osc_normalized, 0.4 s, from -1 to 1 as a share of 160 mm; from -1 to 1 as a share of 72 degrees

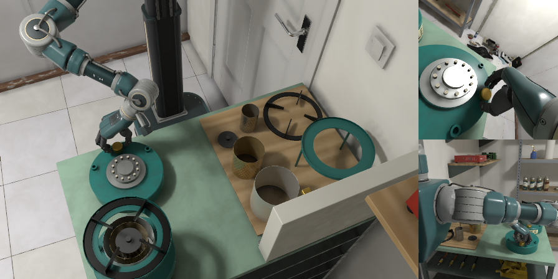R 473 -341 77, 0 -1 -100, -9 -100 1, 41, tips 15 19 124, 24 74 125, 6 75 125, -10 40 62, -21 39 58. Base. Camera 1228 -382 1212, -50 23 -84, 38 92 3

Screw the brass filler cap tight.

[-0.001, -0.002, 0.027, 0.001, 0.002, 0.477, 0.14, 0.000, 0.000, 0.000, 0.000, 0.000, 0.000, 0.000, 0.000, 0.000, 0.001, -0.002, 0.017, -0.002, 0.001, 0.006, 0.000, 0.000, 0.000]
